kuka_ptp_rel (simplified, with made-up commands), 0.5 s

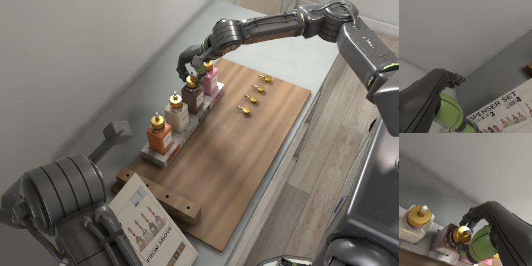R joints 93 47 -92 94 61 -69 60, 593 -233 159, 0 0 -100, 99 -12 0, 27, tips 14 26 124, 25 69 125, 5 68 125, -10 42 57, -22 41 51. L joints -13 125 36 95 111 -70 26, 467 355 411, 0 0 -100, -100 0 0, 96, tips 15 12 123, 21 -106 124, 4 -106 125, -13 -107 122, -28 -104 102. Torso joints 445. Base. Camera 158 455 920, 32 -54 -78, -86 -51 -1

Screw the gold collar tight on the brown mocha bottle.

R: PTP_REL {A1 0.37, A2 -18.55, A3 -1.19, A4 -18.21, A5 0.03, A6 -33.40, A7 48.66}
R: GRIP(12.5)
R: SET_thumb({thumb_x 1.0, thumb_y 0.9, thumb_z -0.6})
L: PTP_REL {A1 -0.05, A2 0.10, A3 0.07, A4 -0.13, A5 0.08, A6 -0.05, A7 -0.04}
